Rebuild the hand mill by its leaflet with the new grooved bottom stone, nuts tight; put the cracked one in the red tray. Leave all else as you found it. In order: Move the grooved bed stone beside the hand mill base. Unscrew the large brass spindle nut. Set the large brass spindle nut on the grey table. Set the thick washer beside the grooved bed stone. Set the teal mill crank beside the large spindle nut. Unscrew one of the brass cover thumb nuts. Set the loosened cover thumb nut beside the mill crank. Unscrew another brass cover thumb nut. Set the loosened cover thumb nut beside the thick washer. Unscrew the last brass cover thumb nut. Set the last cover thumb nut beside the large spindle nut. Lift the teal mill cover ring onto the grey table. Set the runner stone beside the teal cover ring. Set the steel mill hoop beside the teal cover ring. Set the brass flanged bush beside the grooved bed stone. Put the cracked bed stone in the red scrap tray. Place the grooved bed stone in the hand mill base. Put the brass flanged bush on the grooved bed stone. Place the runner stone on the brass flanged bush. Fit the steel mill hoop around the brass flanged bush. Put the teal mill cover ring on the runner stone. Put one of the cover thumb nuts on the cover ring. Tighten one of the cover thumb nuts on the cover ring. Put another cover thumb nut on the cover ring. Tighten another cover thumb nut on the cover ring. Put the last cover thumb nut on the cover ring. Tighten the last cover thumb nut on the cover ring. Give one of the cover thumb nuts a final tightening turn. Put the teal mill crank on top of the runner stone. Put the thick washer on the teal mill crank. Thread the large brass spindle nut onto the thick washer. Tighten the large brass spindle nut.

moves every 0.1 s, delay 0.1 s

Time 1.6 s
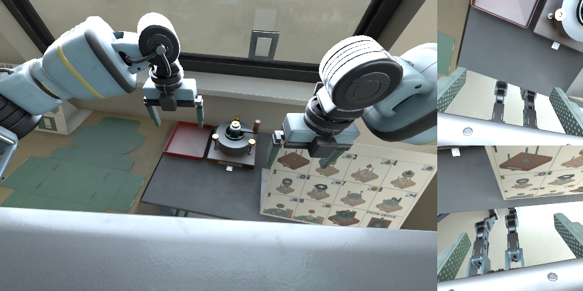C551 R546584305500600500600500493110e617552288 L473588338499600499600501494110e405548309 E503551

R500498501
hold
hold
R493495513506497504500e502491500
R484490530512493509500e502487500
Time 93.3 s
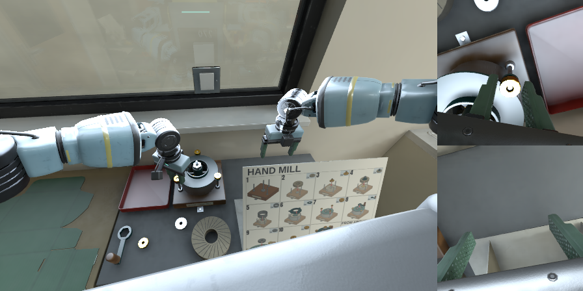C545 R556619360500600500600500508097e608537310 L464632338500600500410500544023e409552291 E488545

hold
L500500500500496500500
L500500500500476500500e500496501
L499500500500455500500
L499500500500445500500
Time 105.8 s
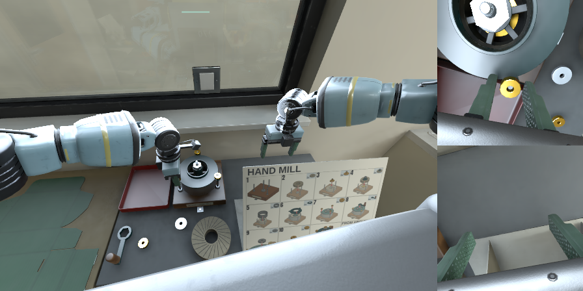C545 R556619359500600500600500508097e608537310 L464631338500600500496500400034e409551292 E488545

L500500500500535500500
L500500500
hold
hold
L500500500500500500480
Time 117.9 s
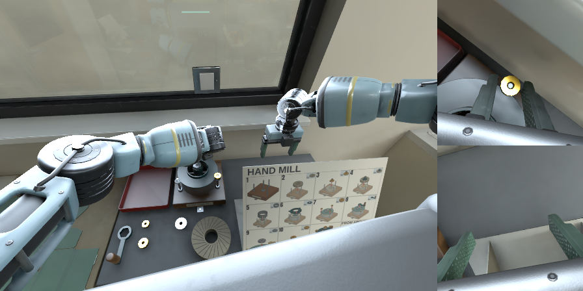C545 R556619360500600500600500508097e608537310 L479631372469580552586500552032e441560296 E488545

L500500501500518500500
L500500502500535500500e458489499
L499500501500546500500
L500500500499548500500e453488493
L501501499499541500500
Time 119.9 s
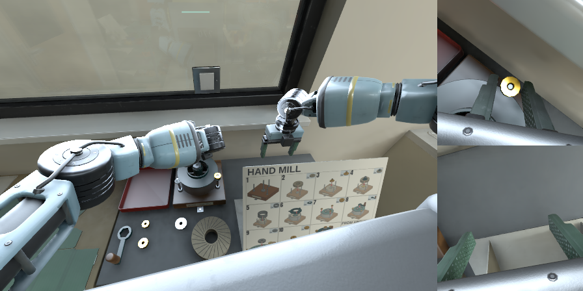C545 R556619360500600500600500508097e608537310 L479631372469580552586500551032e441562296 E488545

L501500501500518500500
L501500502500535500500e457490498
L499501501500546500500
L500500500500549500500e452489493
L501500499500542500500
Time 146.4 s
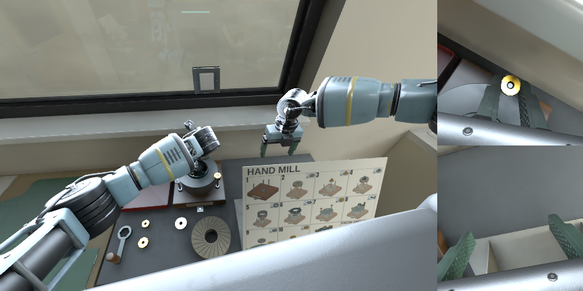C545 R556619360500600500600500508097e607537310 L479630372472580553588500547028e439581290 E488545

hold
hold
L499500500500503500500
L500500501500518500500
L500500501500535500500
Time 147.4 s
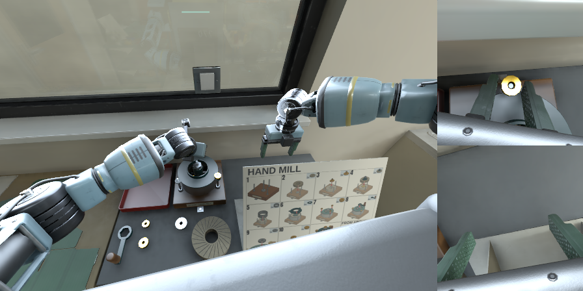C545 R556619360500600500600500508097e608537310 L480630372519580557595500469032e416580286 E488545

hold
hold
hold
L499501500500499500484
L499501500500497501500
L499501500500483501500
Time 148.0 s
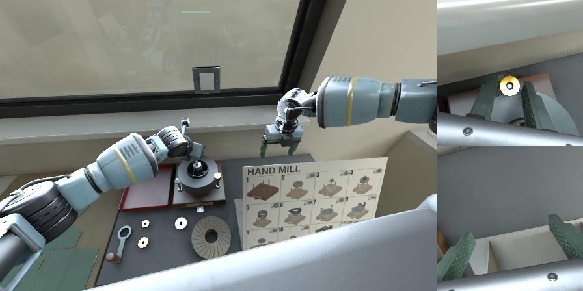C545 R556619360500600500600500508097e608537310 L479630372522580556594499465024e415580286 E488545

L499500500500467500500e524504506
L499500500500456500500
L499500500500452500500
L499500499500458500490
L499500499500469500510
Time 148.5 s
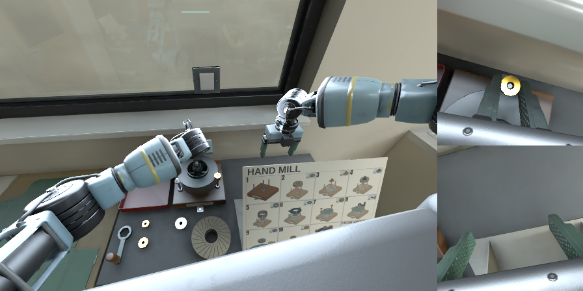C545 R556619360500600500600500508097e607537310 L479630372481580557595500531023e435582289 E488545

L500500499500482500509e523494504
L500500499
L500500499500499500500
L500500500500502500500
L501500501500516500500
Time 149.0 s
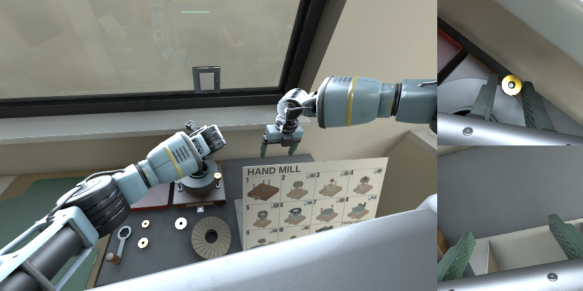C545 R556619359500600500600500508097e608537310 L479630371469580552586500551032e441581290 E488545

L500500502500533500500
L499500501500545500500
L500500500500549500500e448495491
L501500500500543499500
L502498501500533499484
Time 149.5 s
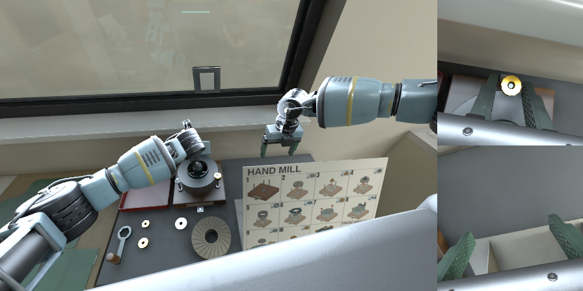C545 R556619360500600500600500508097e608537310 L479630372507580560599501487032e418580287 E488545

L502500500500519499500
hold
L500499500500501500500
L500500500500498500500
L500500500500484500500
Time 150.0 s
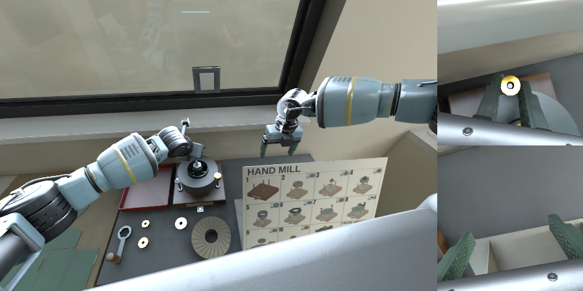C545 R556619360500600500600500508097e608537310 L479630372521580556593500464023e415580286 E488545

L499500500500466500490
L499500500500455500500e539505508
L499500500500452500500
L499500499500458500500
L499500499500468500510
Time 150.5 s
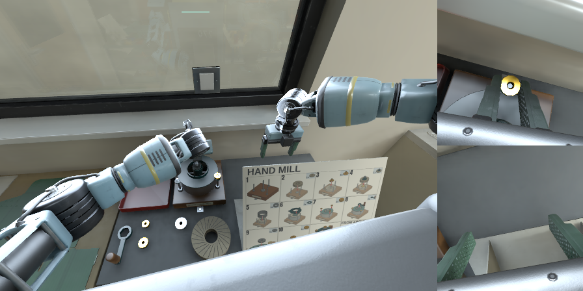C545 R556619360500600500600500508097e607537310 L479630372481580557595500531023e435582289 E488545

L499500499500482500509
L500500499
hold
L500500500500502500500
L500500501500516500500
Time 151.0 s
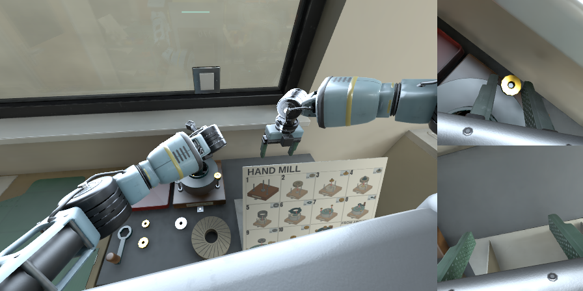C545 R556619360500600500600500508097e608537310 L479630372469580552586500551032e441581290 E488545

L500500501500534500500e455502496
L500501501500545500500
L500500500500549499500
L501500500500543499500
L501498501500532500484e474492497
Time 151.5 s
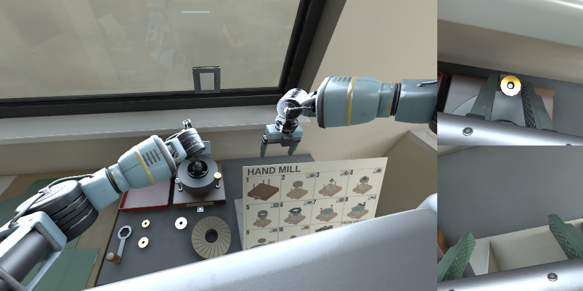C545 R556619360500600500600500508097e608537310 L479631372508580559599500486032e418581286 E488545

L502499500500518500500
L500500500
hold
L500500500500498499500
L500500500500484500490
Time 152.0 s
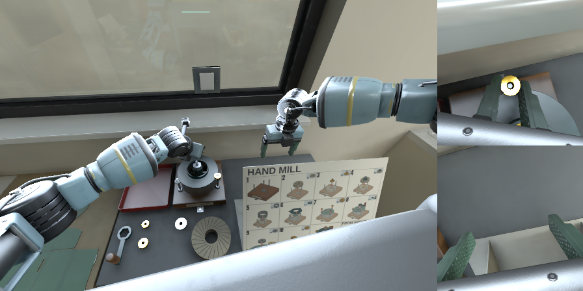C545 R556619359500600500600500508097e608537310 L479630372521580556593500464023e415580286 E488545

L499501500500466500500
L499501500500455499500e539505507
L499501500500451499500
L499500499500458500500
L499500499500468500510
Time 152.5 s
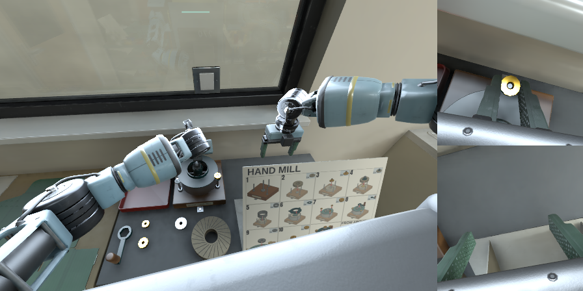C545 R556619360500600500600500508097e607537310 L479630372481580557595501531023e435582290 E488545

L499500499500482499509
L500500499
L500500499500499500500
L500501500500502500500
L500501501500517500500
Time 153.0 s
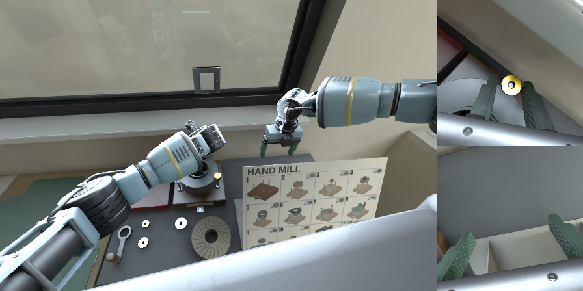C545 R556619360500600500600500508097e608537310 L479630372469580552586500551032e441581290 E488545

L500500501500534500500e456503496
L500500501500545500500
L500500501500548500500
L501500500500542499500e461493493
L501499500500533499500
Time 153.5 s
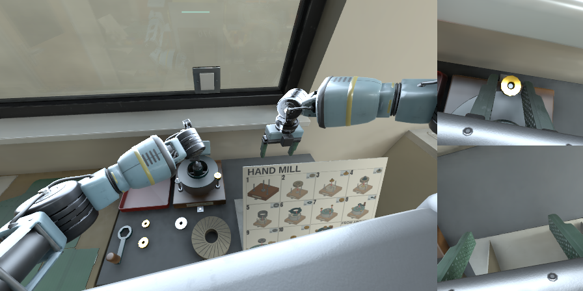C545 R556619360500600500600500508097e608537310 L479631372508580559599500487032e418581287 E488545

L501498500501519500500
L500500500500507500500
hold
hold
L501501500500500500484
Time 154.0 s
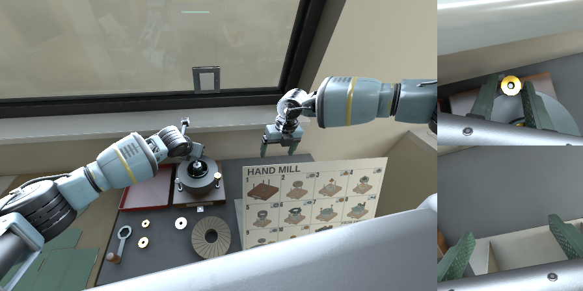C545 R556619360500600500600500508097e607537310 L479630372522580556593500464032e414579286 E488545

L501501500500497500500
L500501500500483500500
L500501500500467500500
L499501500500456500500
L499501499500451499500e550502509
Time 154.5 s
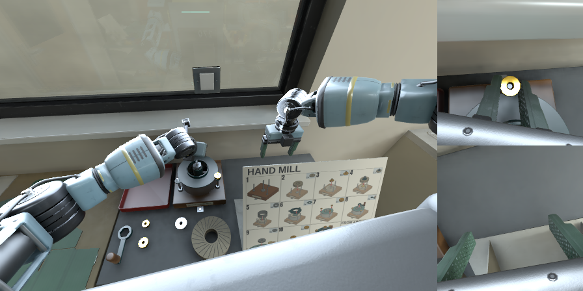C545 R556619360500600500600500508097e608537310 L479630372502580560600500496023e424582288 E488545

L500501499500458499490
L500501498500468500510
L500501498500482500509
L500499499500493499500
hold
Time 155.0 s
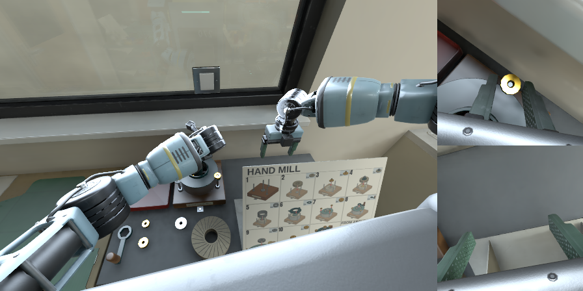C545 R556620360500600500600500508097e607537310 L479630372469580552586500551032e441581290 E488545

L500500501500502500500
L500500502500517500500
L501500501500534500500e455504496
L499501500500545500500
L500501500500548500500
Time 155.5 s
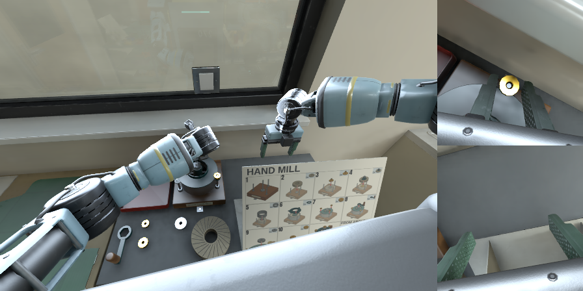C545 R556619360500600500600500508097e607537310 L479630372487580559598500521032e426582288 E488545

L501499501500542499500e462493493
L502499500501532499484
L501499500501519500500
hold
hold
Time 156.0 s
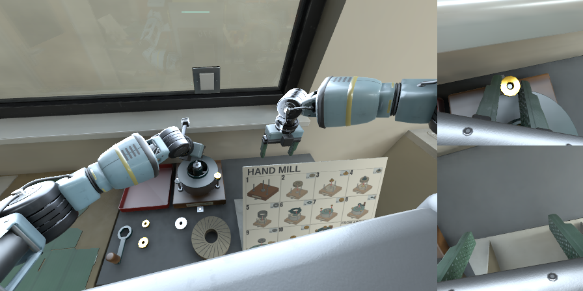C545 R556619360500600500600500508097e608537310 L479630372522580557593500464023e414580286 E488545

L500501500500498500500
L500501500499484500490
L500501500499466500500
L499501500499455500500e539505508
L499501499499452500500
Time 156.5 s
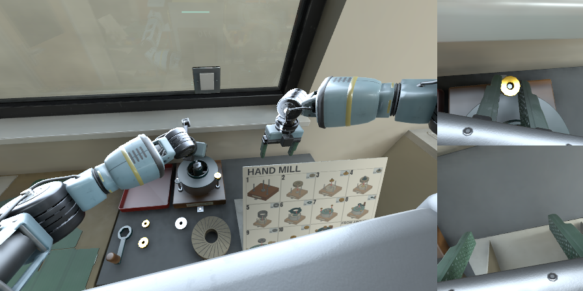C545 R556619360500600500600500508097e608537310 L479630372502580560600500496023e424582288 E488545

L500501499500457499500
L500501498500468499510
L500501498500482500509
L501500499500493500500
hold
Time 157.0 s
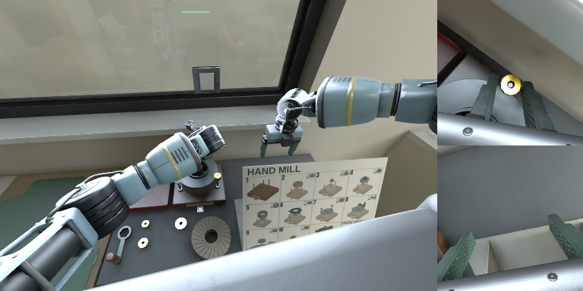C545 R556619360500600500600500508097e607537310 L479630371469580552586501551032e441581290 E488545

L500499500500502499500
L500501501500517499500e476501499
L500501502500534500500
L499500501500545500500
L500501500500549500500
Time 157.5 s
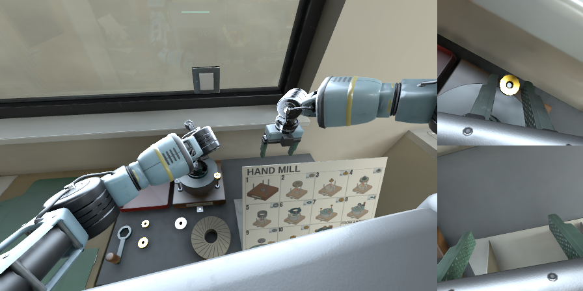C545 R556619360500600500600500508097e607537310 L479630372488580559598500521032e426582288 E488545

L501500500500542500500e461493494
L501499500500532499484
L501499500500518499500
L500499501
hold
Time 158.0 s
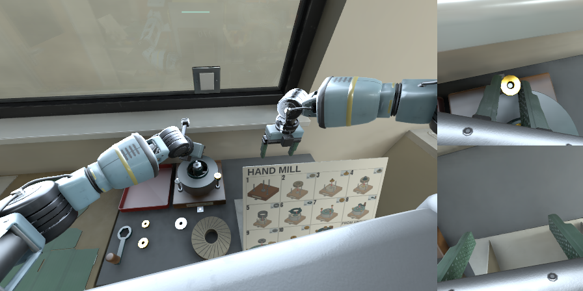C545 R556619359500600500600500508097e608537310 L479630372522580556593500464023e414580286 E488545

L501499501501498500500
L500499501500484500500
L500500500500467500490
L499500501500455500500
L499500500500451500500e550501509
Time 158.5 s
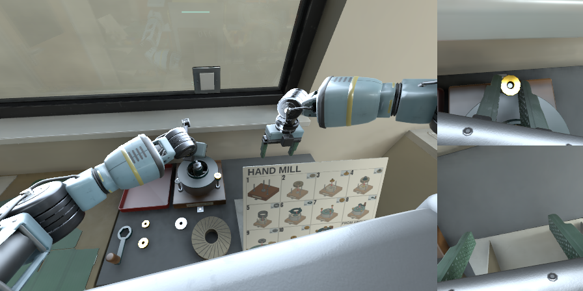C545 R556619360500600500600500508097e608537310 L479630372503580560600500495023e424582287 E488545

L500499500500457500500
L500500499500468500510
L500500499501482500509
L500499499501496500500
L499500500500515500500
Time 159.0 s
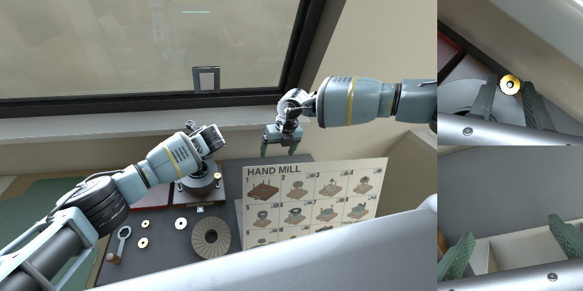C545 R556619360500600500600500508097e607537310 L479630372469580552586500551032e440581290 E488545

L500501501500533500500
L499501501500545500500e446500493
L500500500500549500500
L501499500500542499500
L502500500500532499500
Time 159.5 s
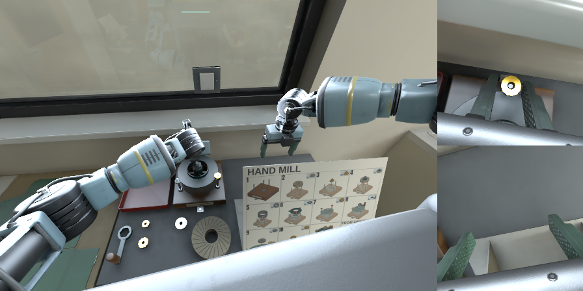C545 R556619360500600500600500508097e608537310 L479630372508580560599500486032e418581287 E488545

L502499501500518500500
L500500500500507500500
hold
hold
L500500500500500500484
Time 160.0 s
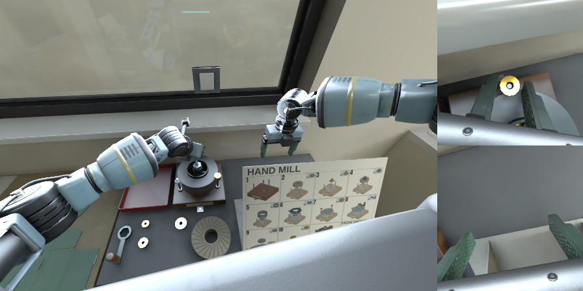C545 R556619360500600500600500508097e608537310 L479630372522580556593500464032e415580286 E488545

hold
hold
hold
L500500501500498500500
L500500501500484500490
L499500501500468500500e523504505
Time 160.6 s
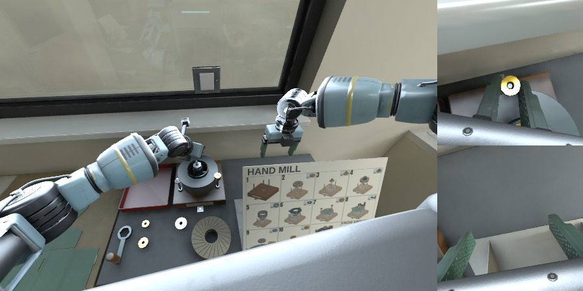C545 R556619360500600500600500508097e608537310 L479630372520580557595500467023e416581286 E488545

L499500501499457500500
L499500500500452500500
L499500500500457500500
L499500499500467499510
L500500499500481500509
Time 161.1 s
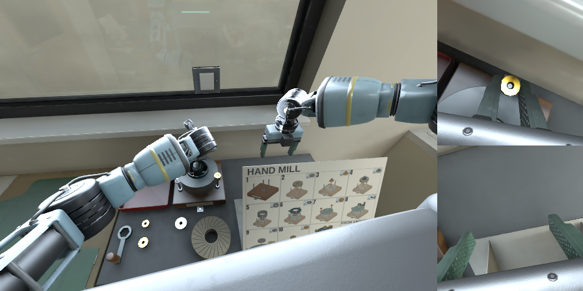C545 R556619360500600500600500508097e607537310 L479630372475580555591500541023e438582290 E488545

L500500499500492500500
hold
L500500500500502500500e495498502
L500500501500515500500e478500500
L500500502500532500500
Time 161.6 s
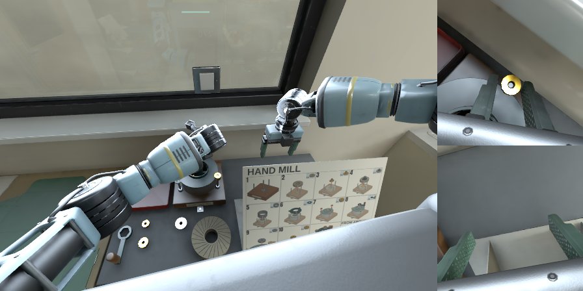C545 R556619359500600500600500508097e608537310 L479630372471580552588500548032e438581290 E488545

L500500502500544499500
L500501500500549499500e448498491
L501500500501544500500
L501498500501534500484
L502500500500519499500
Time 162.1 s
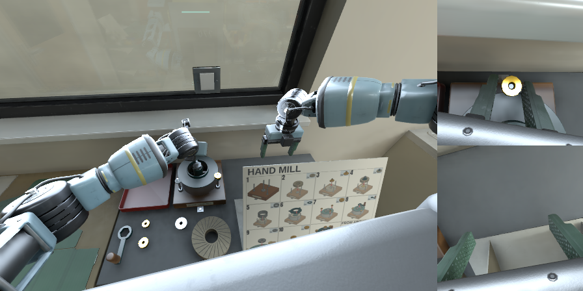C545 R556619360500600500600500508097e608537310 L479630372515580559597500475032e416580286 E488545

L500500500500507499500
hold
L500500501500499500500
L500500501499485500500
L499500501499468500490
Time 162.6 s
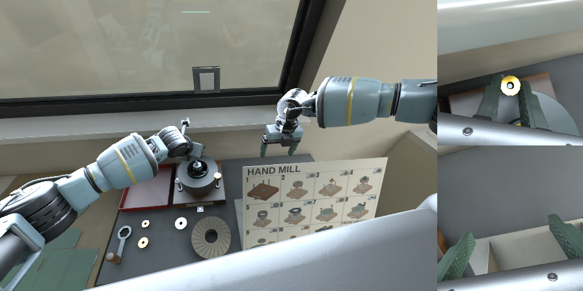C545 R556619360500600500600500508097e608537310 L479630372520580557594500466023e416581286 E488545

L499500501500456500500e537505508
L499500500500451499500
L499500500500456499500
L499500499500467500510
L500500499500480500509
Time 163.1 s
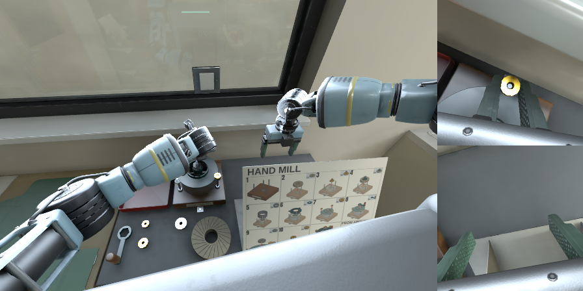C545 R556619360500600500600500508097e607537310 L479630372475580555591500541023e438581290 E488545

hold
hold
hold
hold
L500500500500501500500
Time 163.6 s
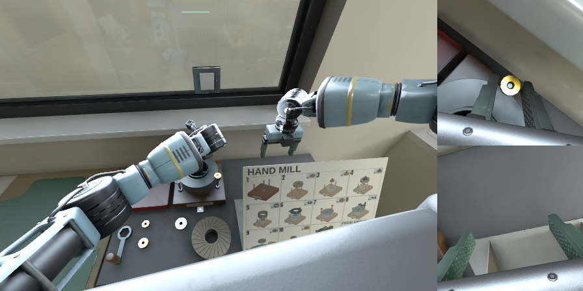C545 R556619360500600500600500508097e608537310 L479630372469580552586500551032e441581290 E488545

L500500501500514500500e479500499
L500500501500532500500
L499500501500544499500
L500501500500549499500e448498491
L501500501501543500500
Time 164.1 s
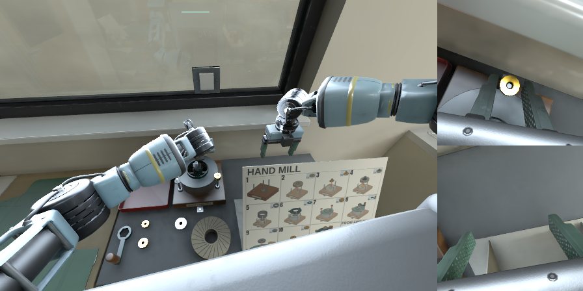C545 R556619360500600500600500508097e608537310 L479630372497580560600500505032e422582287 E488545

L501498501501534500484
L501499500500520499500
L500499500500508499500
L500500500
L500500500500499500500
